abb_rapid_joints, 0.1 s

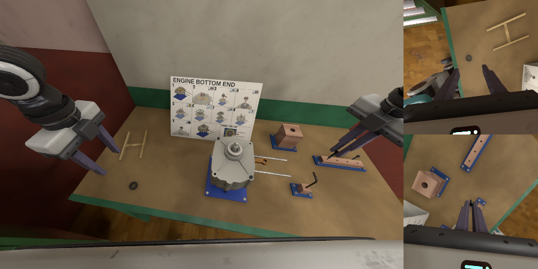R joints 105 87 -98 112 -87 96 -79, 365 -439 190, 0 -1 -100, -96 -26 0, 9. L joints 113 67 -107 129 100 -88 -40, 345 270 196, 0 0 -100, 98 -17 0, 62. Torso joints 387. Base. Camera 146 -2 550, 63 -1 -77, -2 -100 0
T_ROB_R: MoveAbsJ [104.9,86.6,-98.5,112.4,-87.2,95.6,-79.4], vmax, fine, tool0;
T_ROB_R: g_MoveTo 8.6;
T_ROB_L: MoveAbsJ [113.5,67.3,-107.1,128.6,100.0,-88.2,-40.2], vmax, fine, tool0;
T_ROB_L: g_MoveTo 61.8;
Set_torso [386.8];
Set_base [0.0,0.0,0.0];

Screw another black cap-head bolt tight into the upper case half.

T_ROB_R: MoveAbsJ [113.0,82.2,-103.5,119.2,-82.5,96.8,-88.6], vmax, fine, tool0;
T_ROB_R: g_MoveTo 0.1;
T_ROB_L: MoveAbsJ [114.1,67.4,-107.4,128.6,100.3,-88.2,-40.3], vmax, fine, tool0;
Set_torso [385.2];
Set_base [0.1,-0.1,0.0];
